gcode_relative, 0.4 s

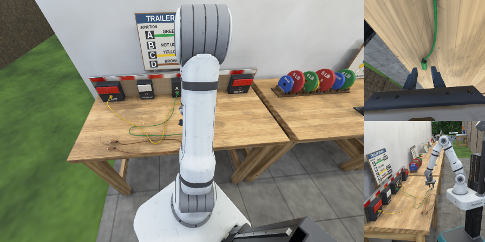R 257 -272 35, -32 -37 -87, 75 -66 1, 32. Base. Head -37 49. Camera -14 103 656, 53 -39 -75, -60 -80 0

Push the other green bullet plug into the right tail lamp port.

G91 G1 X-0.2 Y0.1 Z-16.0
